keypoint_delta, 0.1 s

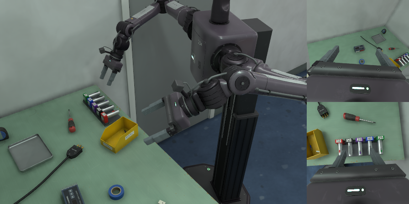R -263 836 1355, -43 85 -30, -58 0 82, 70. L -26 574 676, -87 50 -2, -8 -9 99, 110. Base. Camera 1021, -1 59 81, 100 2 0

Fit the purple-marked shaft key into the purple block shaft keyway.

done
